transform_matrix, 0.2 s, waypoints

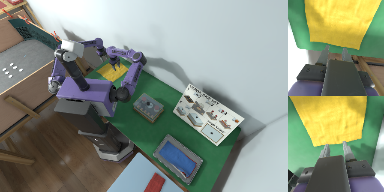R 506 -38 102, 0 0 -100, 83 -56 0, 44. L 608 116 101, -1 0 -100, -84 55 1, 44. Base. Camera -437 -505 1146, 52 12 -84, 15 -99 -4
right matrix: 0.556 0.831 -0.001 0.506 0.831 -0.556 0.002 -0.038 0.001 -0.002 -1.000 0.102; gripper: 0.044
left matrix: -0.550 -0.835 -0.010 0.608 -0.835 0.550 0.000 0.116 0.006 0.008 -1.000 0.101; gripper: 0.044
base: 0.000 0.000 0.000

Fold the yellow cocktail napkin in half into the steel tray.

right matrix: 0.555 0.832 0.000 0.502 0.832 -0.555 0.002 -0.040 0.002 -0.002 -1.000 0.068
left matrix: -0.551 -0.835 -0.010 0.605 -0.835 0.551 -0.001 0.115 0.006 0.008 -1.000 0.066
